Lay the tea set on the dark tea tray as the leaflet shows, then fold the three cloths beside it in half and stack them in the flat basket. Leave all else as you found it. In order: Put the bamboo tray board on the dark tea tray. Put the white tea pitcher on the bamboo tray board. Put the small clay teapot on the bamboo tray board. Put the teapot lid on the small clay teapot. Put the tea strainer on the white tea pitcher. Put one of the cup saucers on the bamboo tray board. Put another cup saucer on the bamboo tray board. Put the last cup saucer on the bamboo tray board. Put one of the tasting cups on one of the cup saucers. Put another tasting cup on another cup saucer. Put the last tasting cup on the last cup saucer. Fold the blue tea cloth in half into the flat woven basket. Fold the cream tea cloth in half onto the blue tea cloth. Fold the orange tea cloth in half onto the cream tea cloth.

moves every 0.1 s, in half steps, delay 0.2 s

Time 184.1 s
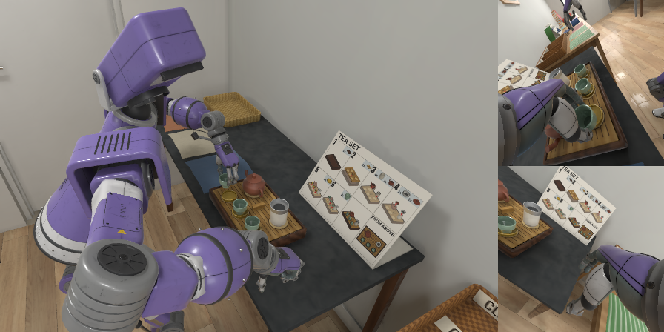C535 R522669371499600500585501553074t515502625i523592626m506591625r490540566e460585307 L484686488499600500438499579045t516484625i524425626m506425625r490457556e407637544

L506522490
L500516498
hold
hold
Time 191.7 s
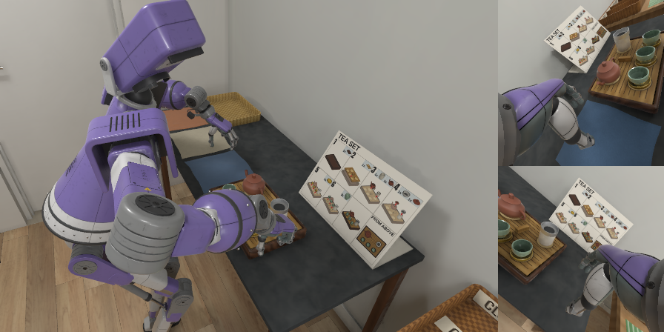C535 R521669404499600500580501560074t515502625i523592626m506591625r490540566e465585335 L473674537500600500401500513068t515495624i524412625m506411626r490459566e378630565

B501537520
B500537521
B500536520
B501535519
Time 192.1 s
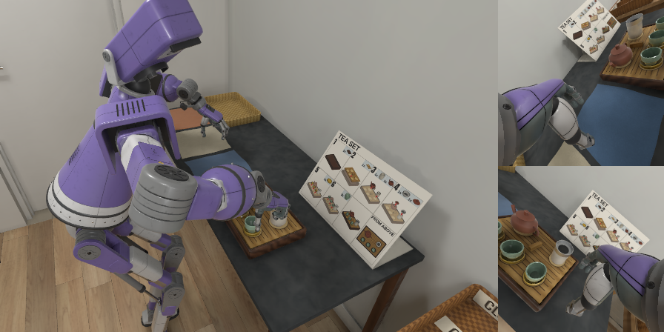C535 R519669424499600500576501565074t515502625i523592626m506591625r490540566e467585350 L464674554500600500400500508068t515495624i524412625m506411626r490459566e369630575

B501533518
B500530517
B500527515
B500523513
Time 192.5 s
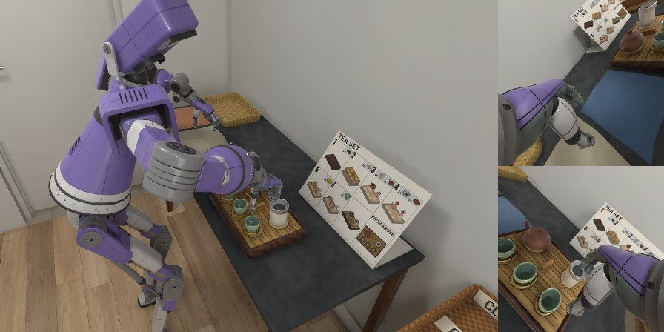C535 R515669447499600500572501569074t515502625i523592626m506591625r490540566e468585372 L452674573500600500400500501068t515495624i524412625m506411626r490459566e354630590

B501520511
B501515509
B500511506
B500506503
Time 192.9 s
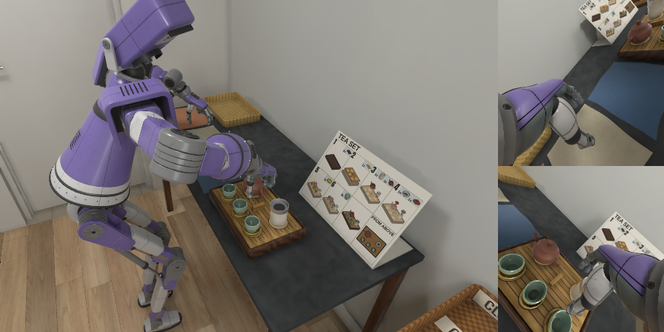C535 R512669458499600500570501572074t515502625i523592626m506591625r490540566e468585380 L445674582500600500400500498068t515495624i524412625m506411626r490459566e348630595

hold
hold
hold
Lt500501500i500498500r500500501
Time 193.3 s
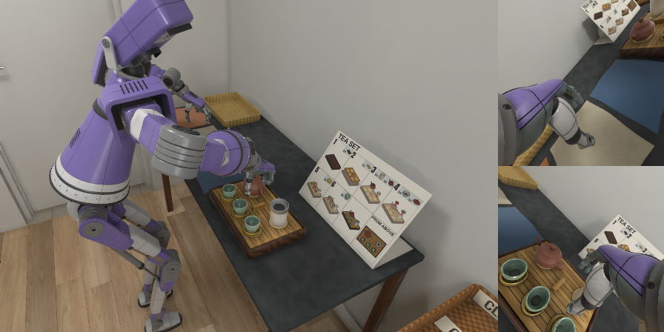C535 R512669461499600500569500572074t515502625i523592626m506591625r490540566e467585384 L443674584500600500400500497068t515495624i524412625m506411626r490459566e346630597

Lt500506501i499493501m499496500r500502510
Lt500512500i498488500m499489500r499493535
Lt500515499i497489500m498485500r497468553
Lt501512498i498490498m498486500r498440545
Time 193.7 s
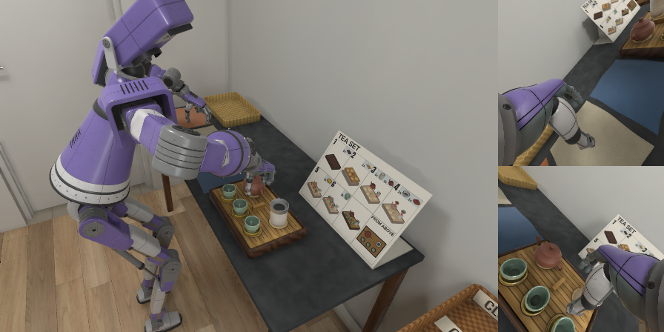C535 R512669461499600500569500572074t515502625i523592626m506591625r490540566e467585384 L443674584500600500400500497075t515498625i523407626m506409626r490461571e346630597

Lr499445522
Li500497499
Lt500501500r500484498
Lr500491499
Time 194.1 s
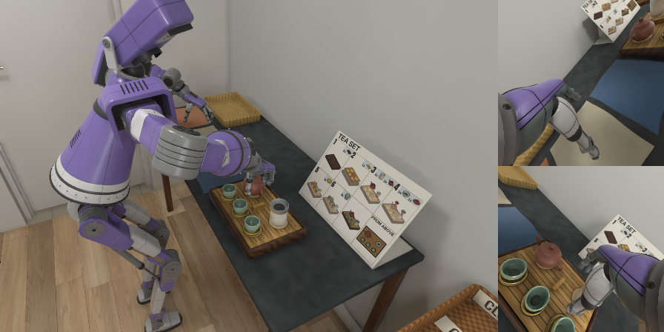C535 R512669461499600500569500572074t515502625i523592626m506591625r490540566e467585384 L444674584500600500400500497096t515512623i521398625m504394626r488402623e346630597

Rt500499500i500501500m500501500r500500501
Rt500495500i499505500m499504500r500499510
Rt500490500i498509500m499509501r499505533
Rt500488499i498511499m498512500r497536553
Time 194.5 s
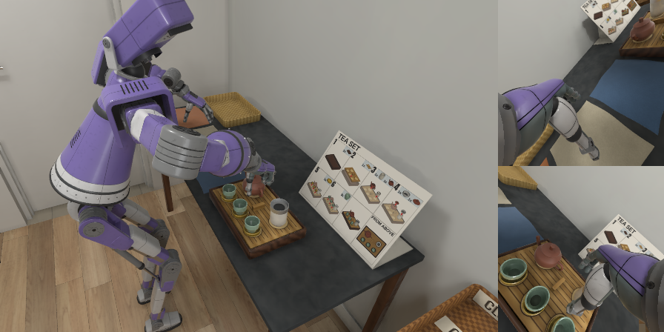C535 R512669461499600500569500572075t515502625i523592626m506592625r490540566e467585384 L444674584500600500400500497096t515512623i521394624m504394626r488394622e346630597

Rt500490498i498509498m498511500r498563545
Rr499554524
Rr498534503
Rr499515498
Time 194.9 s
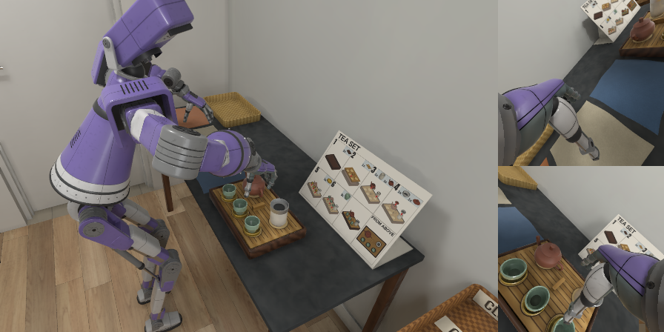C535 R512669461499600500569500572096t515488623i521605625m504605626r488592624e467585384 L444674584500600500400500497096t515512623i521394624m504394626r488393622e346630597

hold
hold
hold
hold
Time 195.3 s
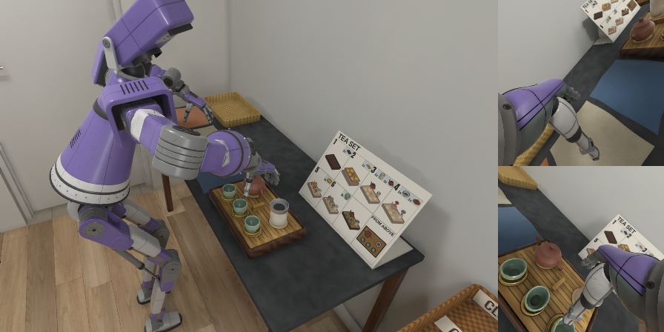C535 R512669461499600500569500572096t515487623i521604625m504606626r487607622e467585384 L444674584500600500400500497096t515512623i521394624m504394626r488393622e346630597

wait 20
R501500514500502500500t500511502i500494501m500495500r500494500 L505502497500498500500t500490501i500505501m500506499r500505500
R503502530500504500500t500516502i500489501m500489500r500489500 L510504491500494500500t500484501i500511501m500511499r500511500
R504502550500506500500t500516501i500489500m500489500r500489500 L519504485500490500500t500485501i500512501m500511500r500511500
R507502562500508498500t500511500m500489500r500489500e514676507 L524506482500488500500t500487500i500512500m500512500r500511500
R507502570500510498500t500510500i501494499m500488500r500489500e518696539 L528508479500488500500t500487500i500511500m500513500r500511500
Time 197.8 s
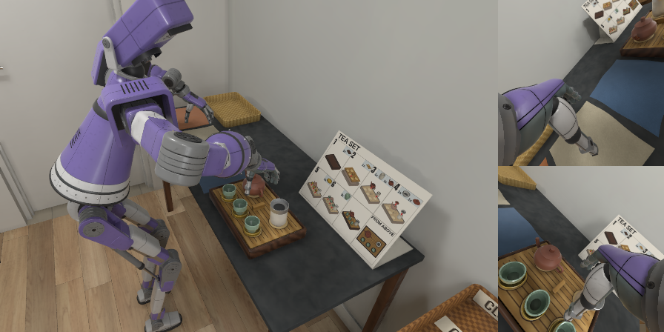C535 R512669464499600500570501571089t515496625i520598627m504601626r487601622e469591383 L444675584500600500400500495089t515504624i521400625m504399625r488399622e347631598

R507502579500512500500t500506500i500489500m500488500r500489500 L529510476500486500500t500493500i500511500m500512500r500511500
R500502582500512500500t500506500i500488500m500488500r500489500 L531510476500486500500t500493500i500510500m500511500r500511500
R494502584500510498500i500495500m500495500r500495500 L531510476500486498500i500501500m500499500r500506500
R485502580500510498500t500503500i500496500m500496500r500495500 L531508474500486498500t500491500i500501500m500499500r500504500
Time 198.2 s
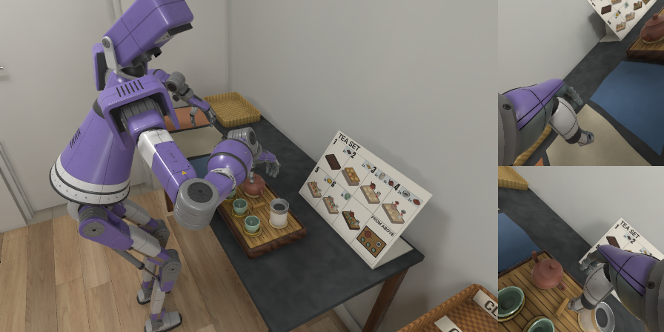C535 R514670479499600500575500566062t515510625i521587625m504586626r487587622e473628391 L450676579500600500401500486059t515488624i521415626m504415625r488413622e355638598

R476502578500510500500t500503500 L531508474500486500500t500498500i500502500m500503500r500503500
R469502576500510500500t500500499i500499500e528542586 L531510476500486500500m500504500
R463502573500510498500t500505499i500496499m500497499e526534586 L529512474500484500500i500501500m500501500
R457502568500510498500t499500500i500499500m500499500e515534587 L525518475500484500500t500501500i500501500m500500499
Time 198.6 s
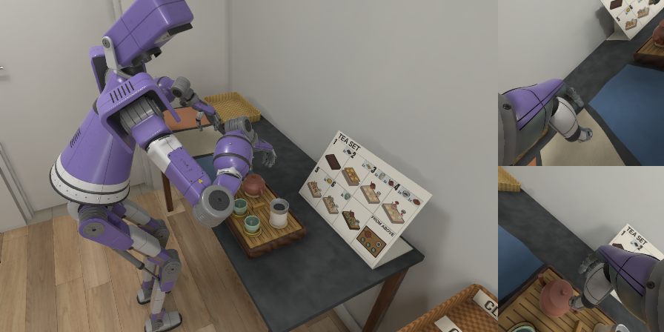C535 R511670496500600500580500559051t515513625i521579626m504580626r487580622e480646411 L457678573500600500403500475049t515482624i521419626m504417625r488420622e365650594

R451500568500508500500t500505500i500497500m500498500 L521522476500486500500t500501500m500502500
R450502564500508500500t500499500i500501500m500501500 L513528478500488500500
R448506564500508500500i500501500 L507534480500488500500
R450518554500508500500t500498500 L500536485500490500500
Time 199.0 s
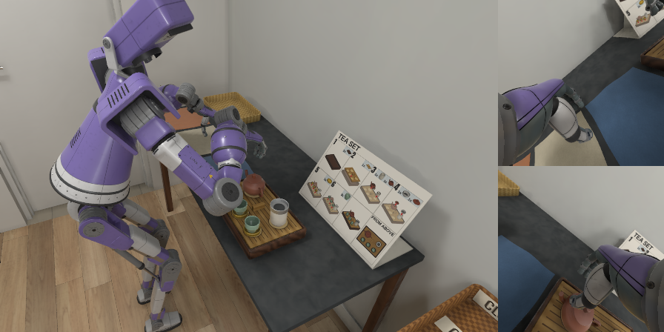C535 R501670514500600500585500553046t515517624i521577625m504577625r487579622e484655434 L463683567500600500407500463049t515484624i521421626m504420625r488421622e375661586

R448534546500508500500 L495538487500490500500
R454552524 L493538489500492500500
R464568505500502500500e472524486 L493540489500494500500
R471576491e473520467 L494540493
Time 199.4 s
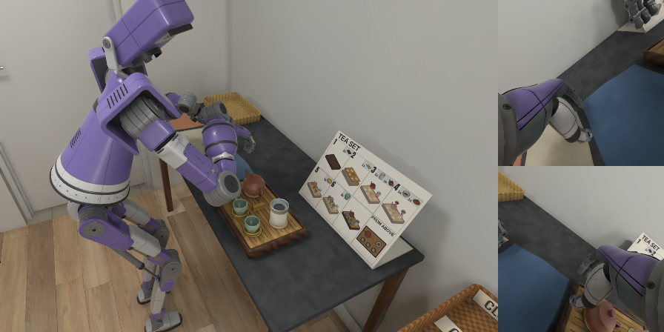C535 R490676525500600500588500548048t515515624i521578625m504578625r487579622e480661446 L463691564499600500410499456048t515485624i521421626m504422625r488421622e373665581

R476574485e462524464 L497538495500498500500
R481574488 L498538499500498500500
R485572491 L500536498
R495562495 L500530498
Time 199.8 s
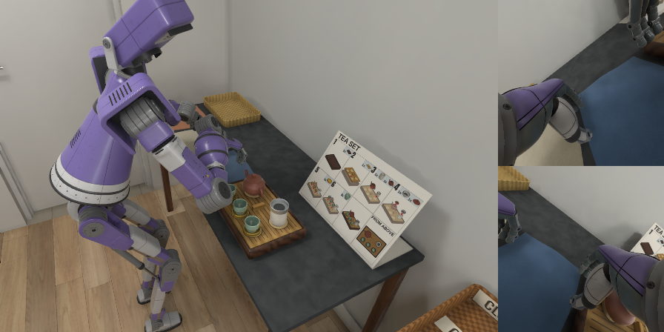C535 R485690523500600500588500547048t515515624i521578625m504579625r487579622e475665441 L462698563499600500411499454048t515485624i521421626m504422625r488421622e371666579

R500552498 L500526500
R500536500 L500518500
R500524500 L500512500
R500512500
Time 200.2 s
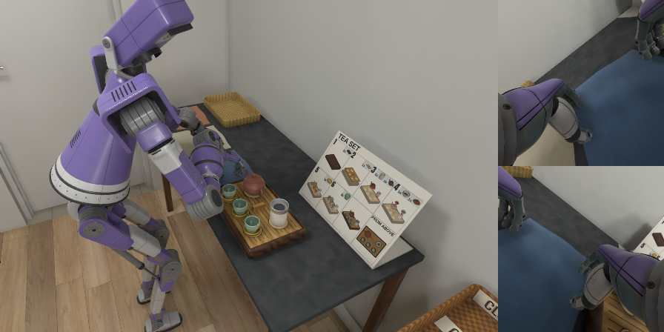C535 R483704522500600500588500547048t515515624i521578625m504579625r487579622e469668436 L462705563500600500411499453048t515485624i521421626m504422625r488421622e369667577

L500502500
hold
hold
hold
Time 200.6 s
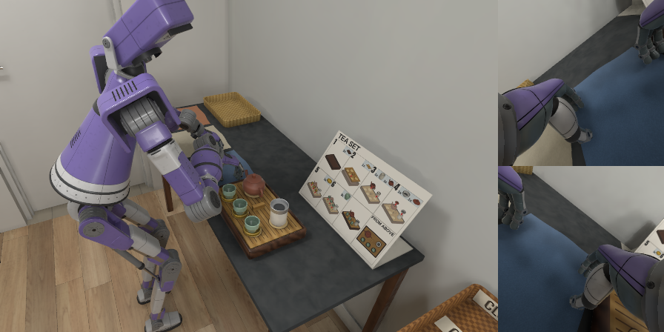C535 R483707522500600500588500547048t515515624i521578625m504579625r487579622e468668435 L462707563500600500411500453048t515485624i521421626m504422625r488421622e369667577

R500502500 L500502500
R500504500 L500504500
R500506500 L500506500
R500506500 L500506500
R500508500 L500508500
R500508500 L500508500
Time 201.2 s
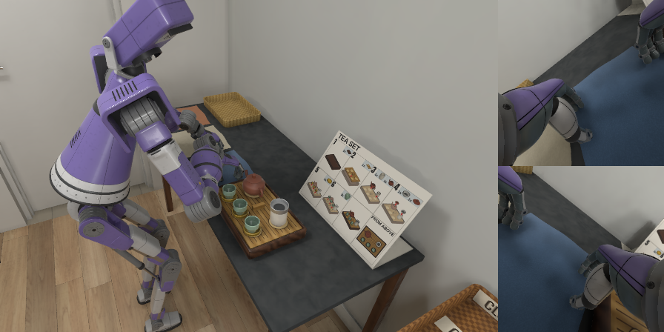C535 R483707522500600500588500547048t515515624i521578625m504579625r487579622e468668435 L462707563500600500411500453048t515485624i521421626m504422625r488421622e368667576

R500506500 L498506500
R500506498 L500506500
R500506498 L500506500
R500506500 L500506500
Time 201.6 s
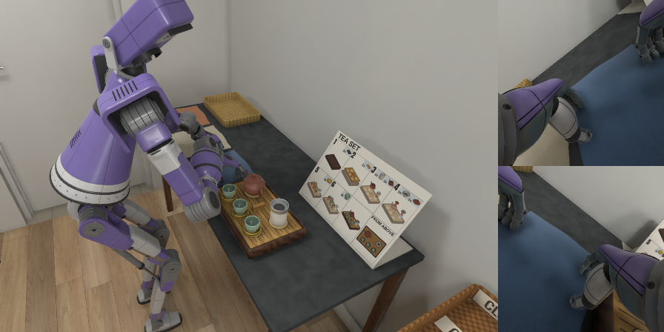C535 R483709522500600500588500547048t515515624i521578625m504579625r487579622e468668435 L461709563500600500411499453048t515485624i521421626m504422625r488421622e368667576

R500506500 L500506500
R498506500 L500508500
R498506500
hold
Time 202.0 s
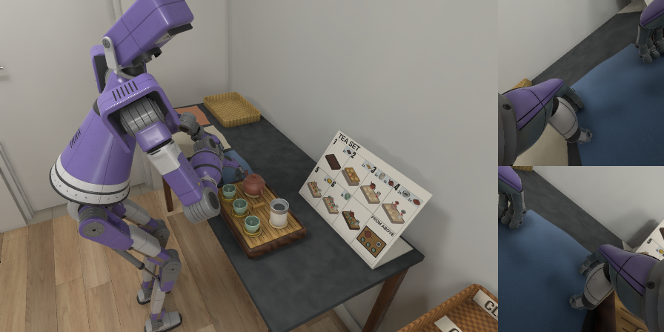C535 R483710522500600500588500547048t515515624i521578625m504578625r487579622e467669435 L462710563500600500411500454048t515485624i521422626m504422625r488421622e368667576

R500508500
R500506500i501500500 Lm500499501
Rm500500501
hold
Rt500501501
Lm500498501
Rt500503500i500498500m500498500r500497500 Lt500498500i500502500m500501501r500503500
Rt500506500i500495500m500495500r500495500 L498508500500500500500t500495500i500505500m500505500r500505500
R500506500500500500500r500495500 L498506500r500505500
Ri500495500m500495500r500494500 Li500505500m500505500r500506500
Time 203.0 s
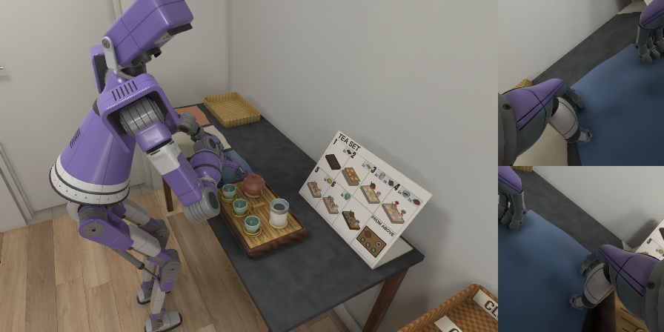C535 R483710522500600500588500547048t515515625i521578625m504578625r487579622e467669435 L462710563500600500411500453048t515485624i521422625m504422625r488422622e368667575

Rt500501499i500496500m500494499r500494500 Lt500495500i500505500m500501500r500506500
Ri500496500m500494499r500494500 Li500505500r500506500
Ri500496500m500495500r500494500 Lt500494500i500505500r500506500
Ri500496500m500496500r500494500 Li500506500r499506500
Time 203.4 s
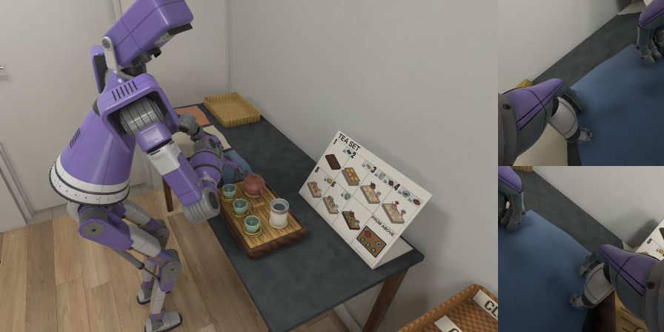C535 R483710522500600500588500547042t514516624i521572625m504573625r487570622e467669435 L462710563501600500411501454043t515484625i521429626m504423625r488430622e368667575

Ri500495500m500496500r500494500 Lt500498500i500506500r499506500
R498506499i500495500m500495500r500494500 Li500507500r500506500
Ri500494500r500494500 L498506500t500493499i500505499m500502500r500498499
Ri500499500m500496501r500494500 Lt501481497i500511497m500505499
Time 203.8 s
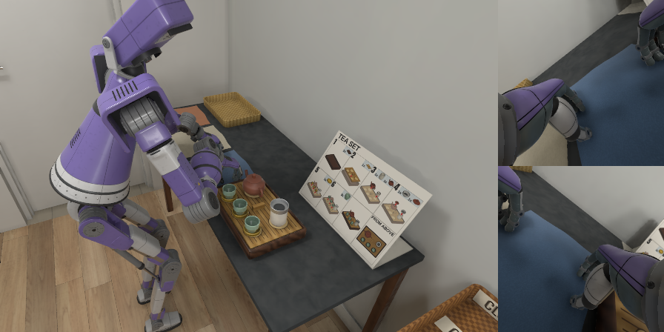C535 R483710522501600501588499547038t514516624i521570626m504567625r487563622e467669435 L462710563501600500411501453039t515482625i521432626m504424625r487437622e368667576

Rm500495500r500494500 Lt502471492i499517494m500508498r500497500
Rm500495500r500494500 L498506499t503472491i499519494m500509498r500501500
Rm500496500r500494500 Li499513495m501509498r500503500
Rt501511499i499492498m501496498r500504499 L500504500t501491497i500508498m501508499r500504500
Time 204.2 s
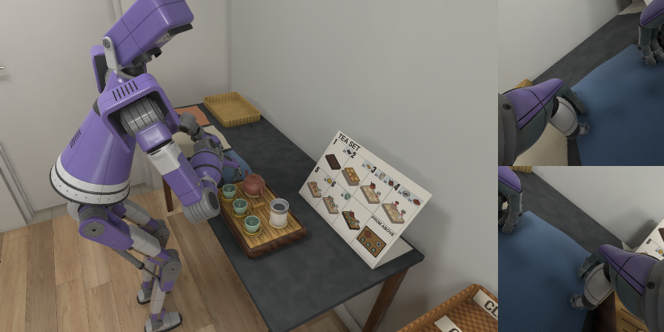C535 R483710522501600501588499547035t515516624i521569626m504564626r487556622e467669435 L462710563501600500411501453009t516461620i520444623m504429624r487435622e367667575

Rt500503500i500497499m500498499r500499499 Lt499515506i501493503m500498502r500501500
R500500500500500500500t500506501i500495500r500494500 L500498500t499510506i501496503m500501502r500505500
Rt500505501i500498501m500500501r500495500 Lt499507504i500498502m500501502r500505500
Ri500497500m500501500r501494500 L500502500t499499501i500501501m500503501
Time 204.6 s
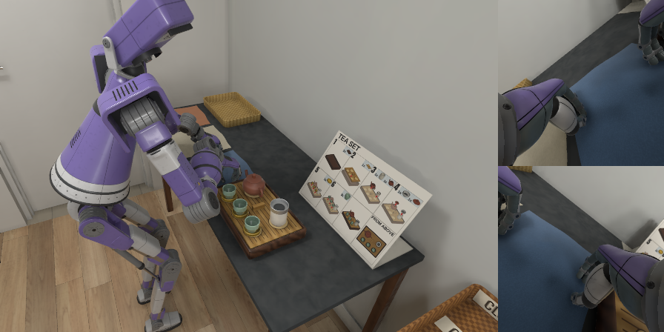C535 R483710522501600500588499547027t515522624i521564625m504562625r487555621e467669435 L462710563501600500411501453006t516461622i521445623m504434624r487439622e368667575

Rt500507500i500495500 Lt499497500i500504500m500504500r500505500
Rt500508500i500495500 Lt499496500i500504500m500505500r500505500
Rt500507500r500499500 Li500505500m500505500r500505500
R500504500t500507500i500495500 Lt500496500i500504500m500501500r500505500
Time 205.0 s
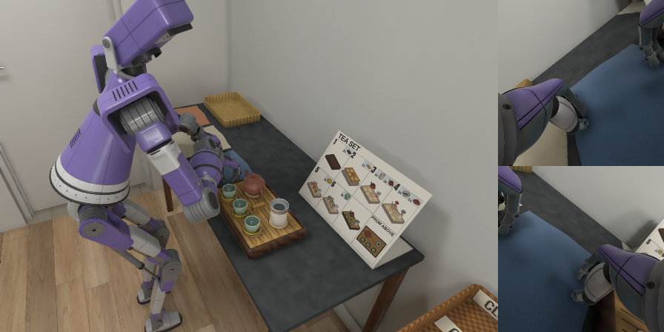C535 R483710522501600501588499547021t515526625i521561625m504563625r488548622e467669435 L462710563501600500411501453009t515464624i521445625m504435625r487444622e368667575

Rt500508499i500494500 L498506499t500496500i500505499r500505500
R502506500t500504499i500494500 L498508499i500505499r500505500
Ri500494499 Lt500495500
Ri500494499 Lt500494500
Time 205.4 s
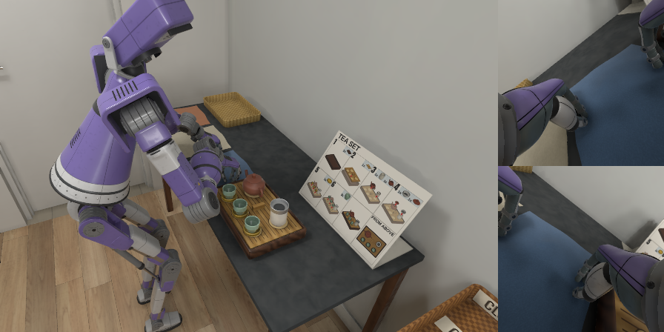C535 R483709522501600501588499547015t515530625i521555626m504563625r488547622e467669435 L462710563501600501411501454003t515460624i521449626m504436626r487450622e368667575

Rt501508498i500497499r500505500
Rt502522493i499492496m500496498 Lt501493498r500496500
Rt504536485i498484491m501491496r500504500 Lt503482492i498512495m500506498r500497500
R502506501t506542478i498481489m501487495r500501500 L500506502t505465483i497522490m500512496r500499500
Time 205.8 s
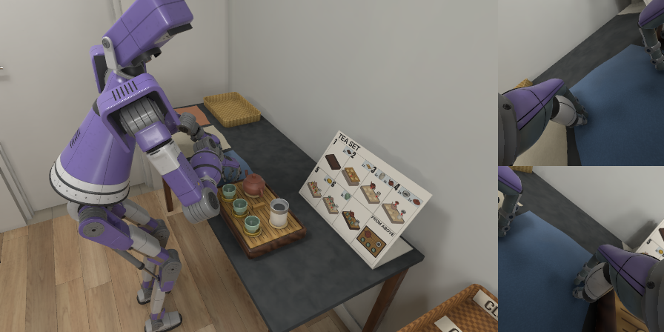C535 R483710522501600501588499547012t515530625i521549625m504563625r488548622e467669435 L462710563501600500411501454000t514458626i521449626m504436626r487453622e368667575

Ri498480488r500499500 Lt507455474i496528485m501515494
R500504500t508530482 Lt509459476
Rt508525484i498482490m500492497r500498500 Lt509465478i497522487
R500504500t504492506i501503502m500499503r500496500 L500504500t509467479
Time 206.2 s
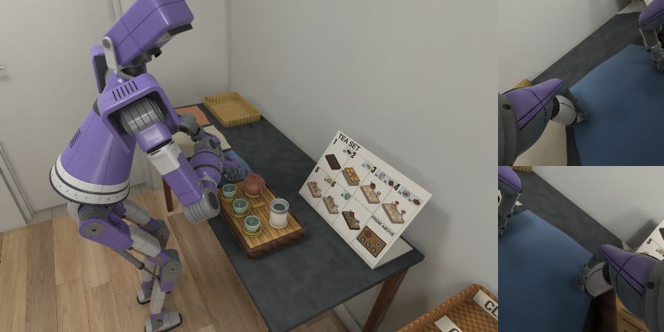C535 R484710523501600501588499547000t511550619i520543623m504557623r488551622e467669435 L462710563500600500411500454000t511448622i521456624m504442624r487452622e368667575

R500506500t504492506m500499502
Rt504495505m500499502 Li497520488
Rt504500502m500497501 L500506500
hold
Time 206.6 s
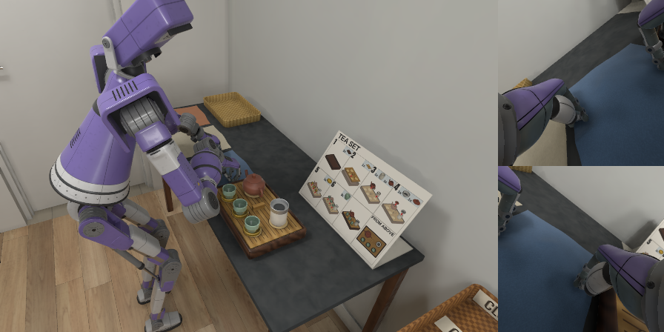C535 R484710523502600501588498547000t511547623i521546624m504556624r488548622e467669435 L462710563501600500411501453000t511447622i521457623m504441624r487452622e368667575

Rt504500501m500496500
Rm500495500
Rm500495500
Ri499502501m500494500 L500504500
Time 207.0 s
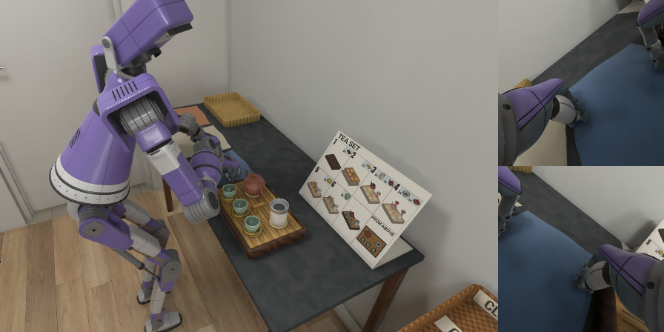C535 R484710523502600501588498547000t511547624i522547625m504555625r488547622e467669435 L462710563501600501411501453000t511447622i521457623m504441623r487452622e368667575

R497508497t505509498i499497499m501497499 L500502500
R497504497t507525489i498487494m501492496 L500496502
R497500497t509539478i497479489m501487493 L500492502
R497494497t510541475i497476487m501485492 L502488501
R500490498500500502500i498477487 L502484500
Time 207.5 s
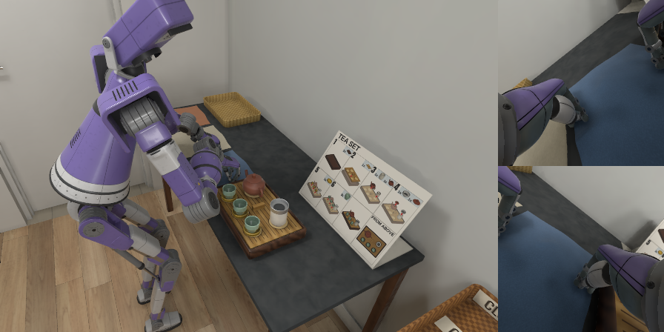C535 R484710523502600501588498547000t511549624i520547625m504556626r488547622e467669435 L461710563500600500411500453000t511447622i521457623m504440624r487452622e368667575

R500486500t510536477 L500484500
R500486500499500502500 L500486500
R500486500 L500486500t508472481i498514490m500510496r500497500
R500486500t504489503i501506501m503499500r500504500 L500484500t507479488i499510493m500507498
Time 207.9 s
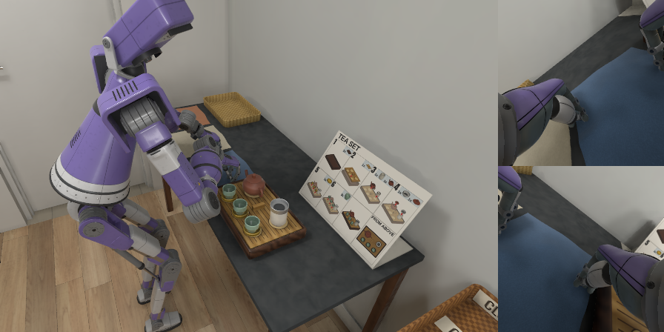C535 R483707522501600501588499547000t511554622i521544623m500554626r488547622e467669435 L462707563501600500411501453000t511447621i521457623m504440624r487452622e368667576

R498486500t503489504 L500486500t505487494i500505495m500504499
R498488500 L500488500t504496499i501500499m500502500
R500492500t502491503i501505501 L500492500t502505503i502496502m500499501
R500496500500500502500 Lt501507503i500494503
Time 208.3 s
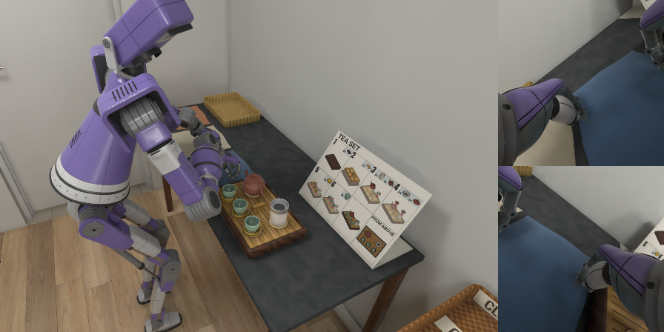C535 R483704522500600500588500547000t511551623i521546623m503556627r488550622e468668436 L462704563500600500411500453000t512446621i522458621m504439625r487449622e369667577

Ri502505501m500498499 Lt501506502
Rt501492502i502505502 Li501497501
Ri502505502
Rt500492502i502505502 Lt501505501
